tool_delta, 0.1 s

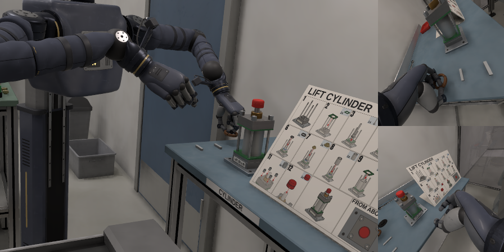R 16 221 1054, 48 71 52, 74 0 -68, 11, tips 15 28 124, 15 65 125, 6 43 74, -10 40 66, -21 39 60. L 165 393 1399, 0 100 0, -74 0 68, 0, tips 18 -37 106, 19 -55 108, 6 -44 64, -10 -42 58, -22 -41 53. Base. Camera 427, 2 26 97, 100 -9 0

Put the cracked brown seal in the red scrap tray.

R500500500500500500501t500500500i500500500m500500500l499500500 L505493451500500500501t501497498i500502498m500500500r500500500l501500500 B500500500
